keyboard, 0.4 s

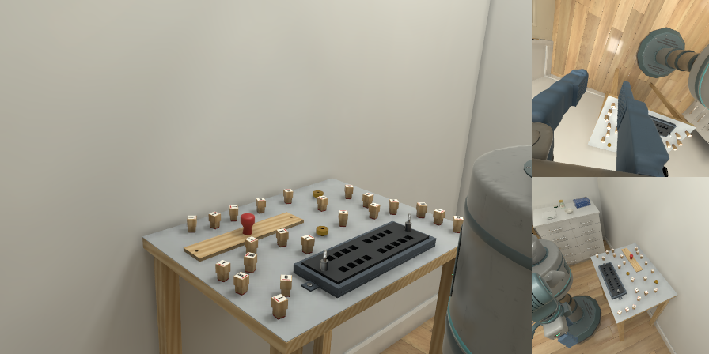R 632 199 904, 0 100 0, -68 0 -74, 50. Camera 494, 1 34 94, 100 -2 0

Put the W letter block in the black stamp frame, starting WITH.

> a84 r26 s9 e9 x21
